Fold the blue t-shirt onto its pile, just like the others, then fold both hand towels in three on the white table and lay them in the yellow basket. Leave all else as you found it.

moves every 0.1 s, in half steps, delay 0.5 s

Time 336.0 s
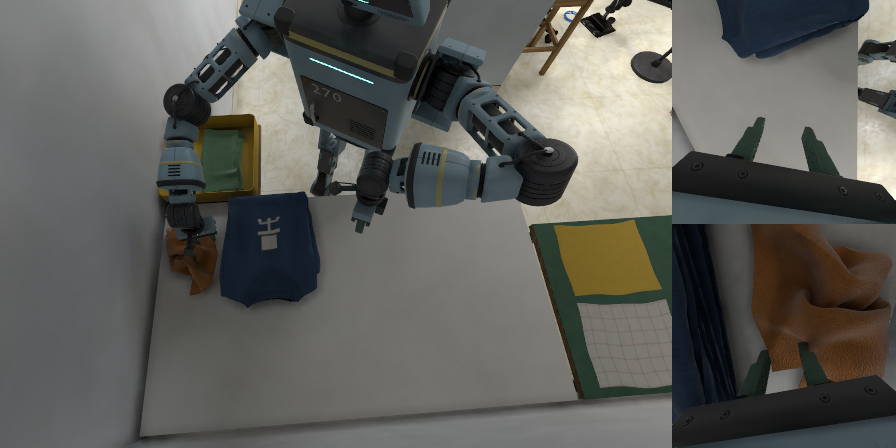C569 R391768337492600499404492475046e396688410 L520708330495599487534514593052e595632326

R498512505
R496516506
R496514506500502500500
hold
hold
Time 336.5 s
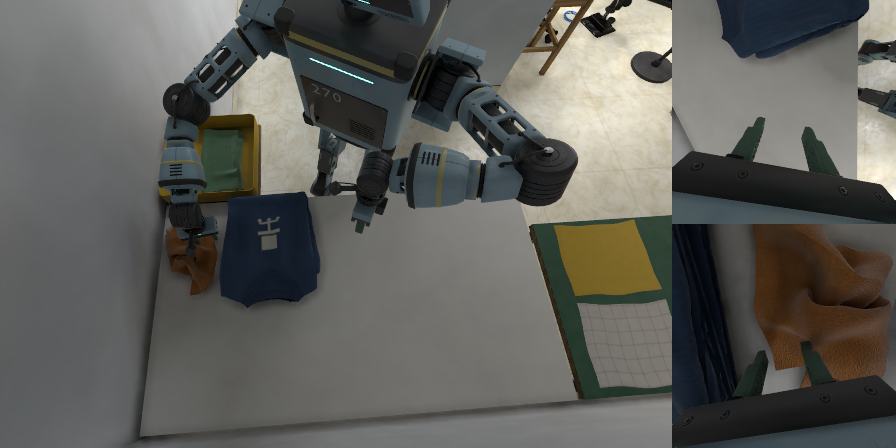C569 R391768337491600499404491475047e396688410 L520708330495599487534514593052e595632326

R500502500
hold
hold
hold
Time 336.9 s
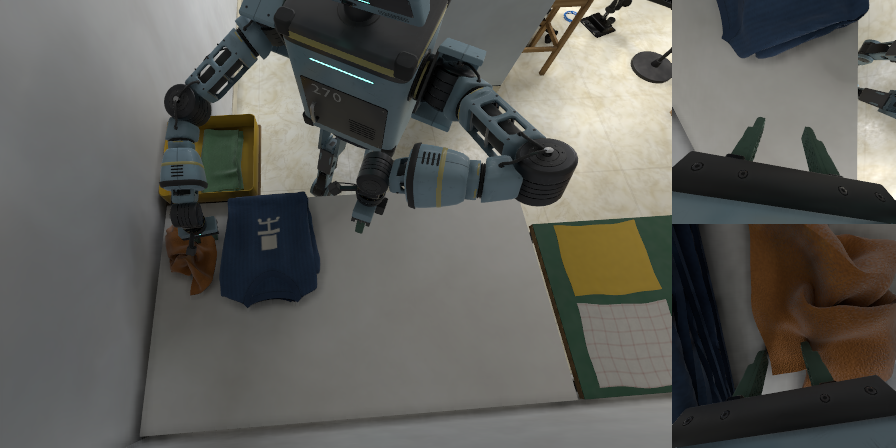C569 R390771338491600500403492476047e396689411 L520708330495599487534514593052e595632326

hold
R498506501
hold
R501506502
R500508500
hold
R498506501500500500497
R498506501500500500496
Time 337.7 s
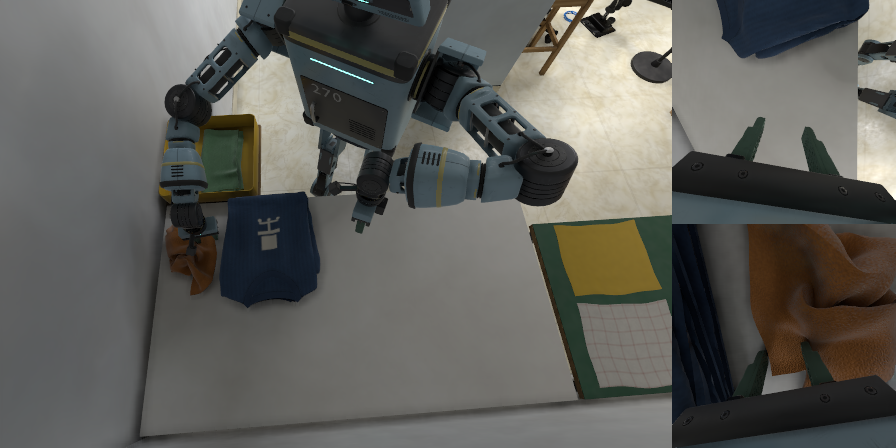C569 R390771338492600499403492476046e397690411 L520708330495599487534514593052e595632326

hold
R497508499501500502503
hold
hold
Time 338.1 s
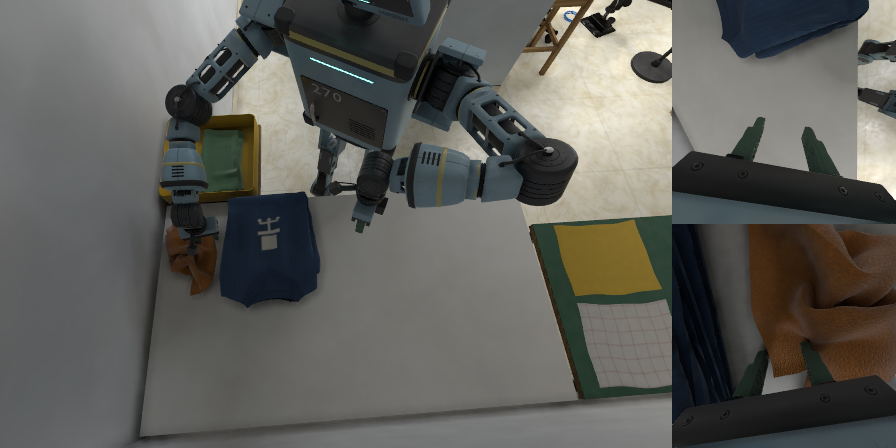C569 R391772338492600500403492475046e397690411 L520708330495599487534514593052e595632326

hold
hold
hold
hold
R498508501500500500490
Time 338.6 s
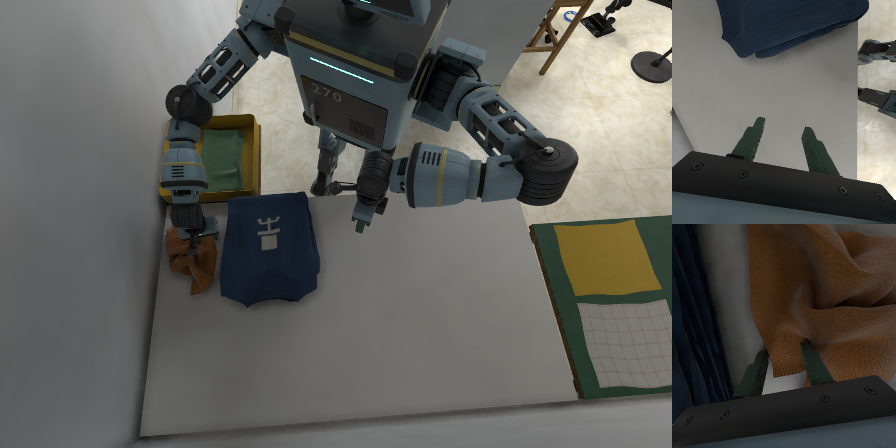C569 R390772338492600500403492475046e397690410 L520708330495599487534514593052e595632326

R496508500
R490506498
R493506499501502502497
hold
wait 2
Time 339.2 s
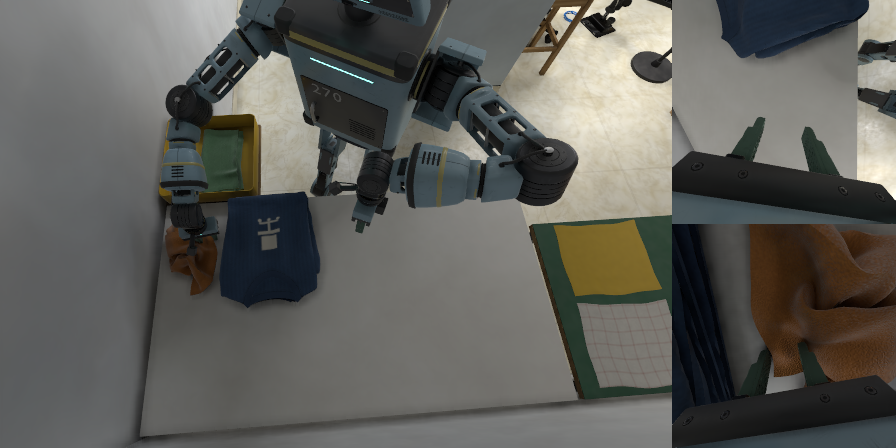C569 R390772338492600500403493475036e397690410 L520708330495599487534514593052e595633326

hold
hold
R497506499500500500490
R493508499
hold
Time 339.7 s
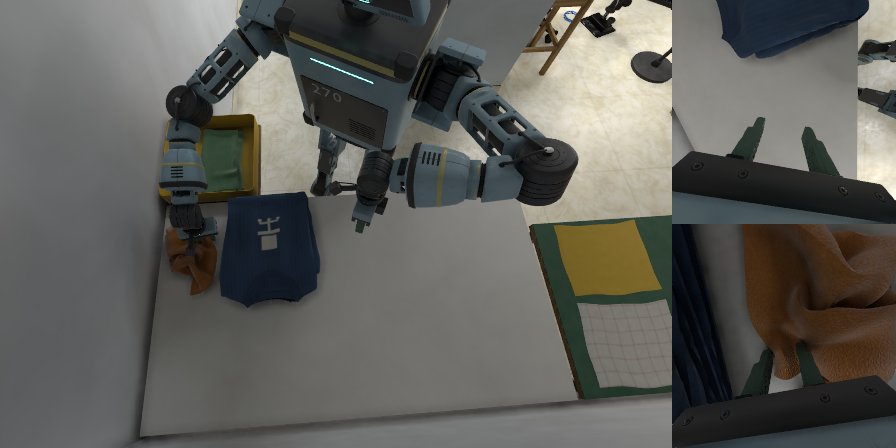C569 R390772338492600500403492476033e397690410 L520708330495599487534514593052e595632326

hold
hold
hold
hold
R498508501500500500490
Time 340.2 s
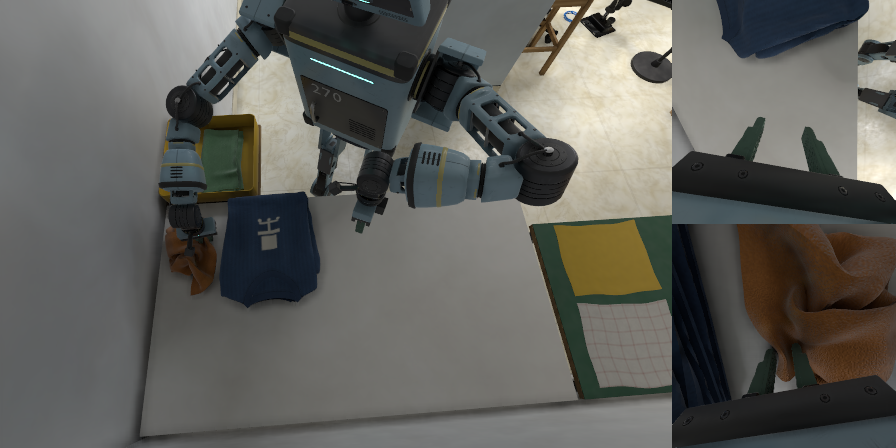C569 R389772338491600500403492476023e397690410 L520708330495599487534514593052e595632326

R494508501
R493508499
R498508501502500499497
hold
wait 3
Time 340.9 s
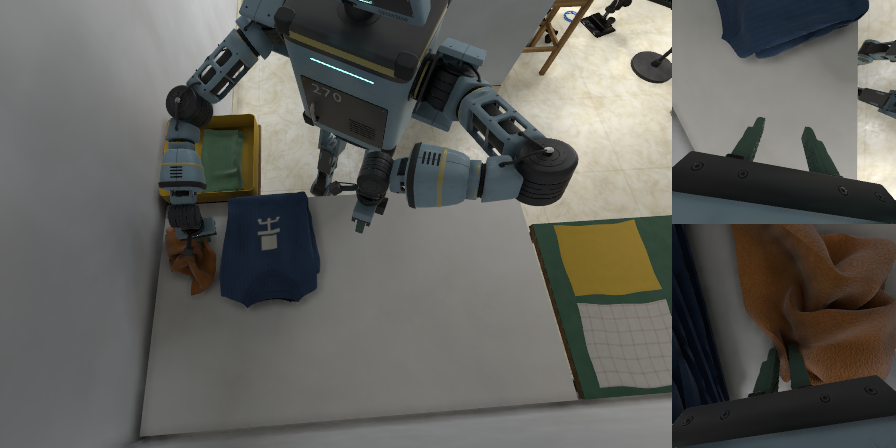C569 R388772338491600499403491476013e397690410 L520708330495599487534514593052e595632326

R498508501500500500495
R496508500500500500495
hold
R496508502
hold
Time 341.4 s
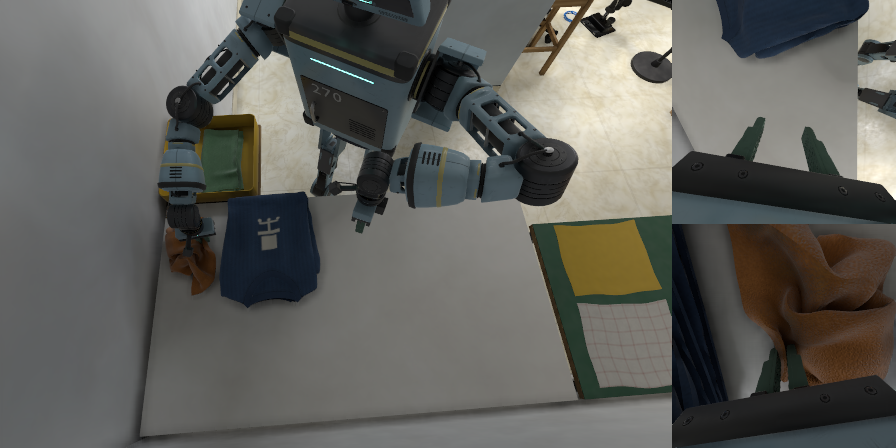C569 R388772337491600500403491476011e398690410 L520708330495599487534514593052e595632326

R496510502502500499490
hold
hold
R497488499
R496472500499498498500
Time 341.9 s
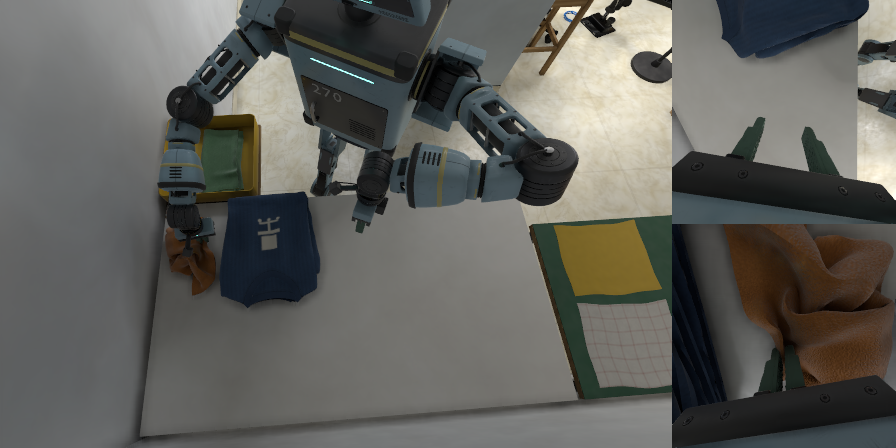C569 R387772337491600499403491476006e398690410 L520708330495599487534514593052e595632326

R495446498
R497428497500498500500
R498418494500498500500
R498420494498496501500
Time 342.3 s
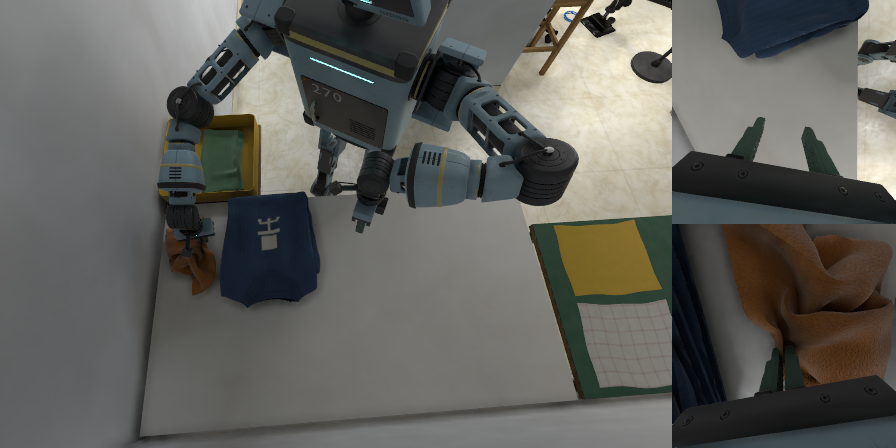C569 R387772337491600500403491476005e398690409 L520708330495599487534514593052e595632326

R496420495497496503500
R495420493496498506500e482456510
R494418492495498509500
R494418492495496509500
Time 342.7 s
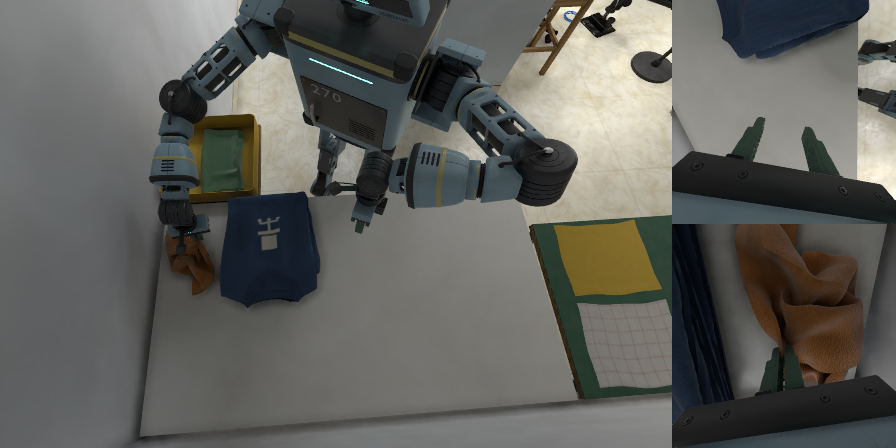C569 R386761337491600499404491475004e394685411 L519708330495599487534514593052e595632326

R494420492495496509500
R494420492495496509500
R494420492492496508500
R497420493492496508500
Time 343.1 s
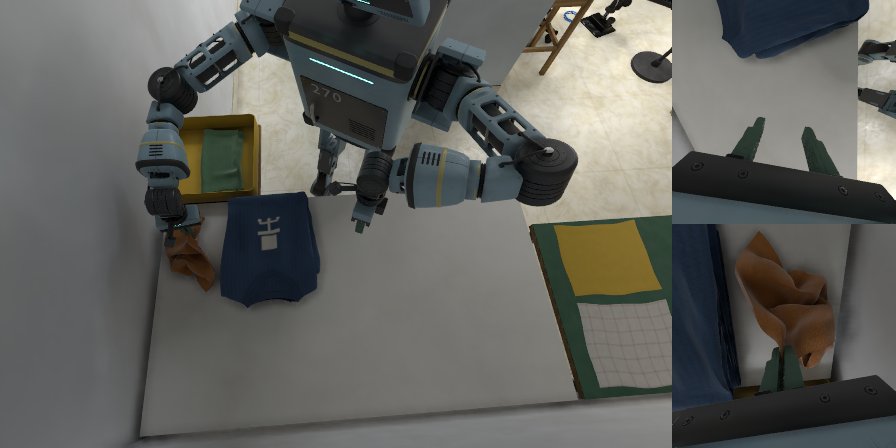C569 R385741335488599496405487473004e389674414 L520708330495599487534514593052e595632326

R498418494493496509500e495458504
R498418494494496511500e497456503
R499418494493494514500
R500422496491492515500
